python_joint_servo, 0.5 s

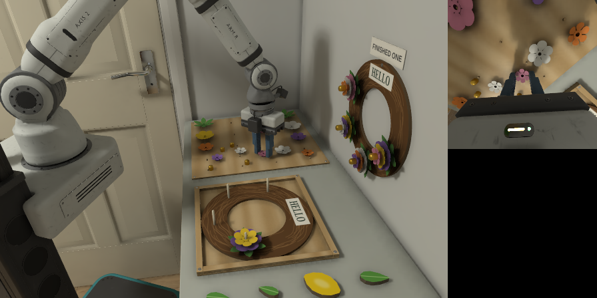R joints 60 43 105 0 31 -39, 323 -460 18, 0 -1 -100, -36 -93 1, 29. Torso joints 526. Base. Camera -473 -663 499, 81 33 -50, 33 -94 -8
arm.servo_j([1.050, 0.755, 1.835, -0.004, 0.544, -0.676])
arm.gripper.move(0.029)
torso.move(0.526)
base.move(0.000, 0.000, 0.000)

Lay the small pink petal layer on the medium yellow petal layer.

arm.servo_j([1.071, 0.667, 1.852, -0.004, 0.614, -0.685])
arm.gripper.move(0.028)
